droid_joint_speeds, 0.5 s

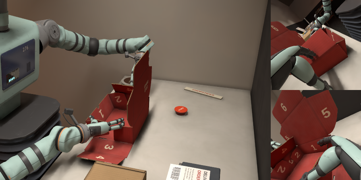R joints 24 31 -44 116 39 -23 89, 407 52 879, -10 98 -18, 99 10 -1, 81, tips 16 -21 98, 18 96 101, 7 99 101. L joints 23 62 -3 97 143 -101 -32, 432 316 893, -3 -24 -97, -13 96 -23, 81, tips 13 11 103, 18 -89 104, 4 -90 105. Torso joints 211. Base. Camera 783 -838 1467, -26 86 -44, 96 29 0

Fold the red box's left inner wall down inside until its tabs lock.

[0.06, 0.06, -0.03, -0.04, 0.05, 0.08, -0.03, 0.08, 0.000, 0.023, 0.011, 0.000, -0.026, 0.003, 0.000, -0.029, 0.003, 0.00, 0.00, 0.00, 0.00, 0.00, 0.00, 0.00, 0.00, 0.000, 0.000, 0.000, 0.000, 0.000, 0.000, -0.002, 0.002, -0.001, 0.000, 0.000, 0.000, 0.000]
